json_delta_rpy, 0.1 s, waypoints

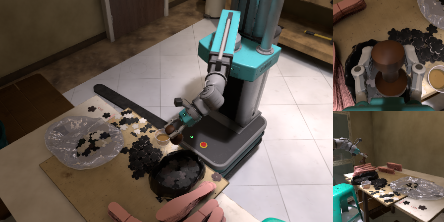R 679 209 221, 77 -33 -55, -40 -92 -1, 36. Camera 1201 710 1026, -51 -51 -70, -70 71 0

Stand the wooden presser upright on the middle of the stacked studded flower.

{"arm": {"position": {"x": -13.8, "y": 42.6, "z": 20.0}, "rotation": {"roll": -2.1, "pitch": -5.9, "yaw": 6.1}, "grip": 0.40}}
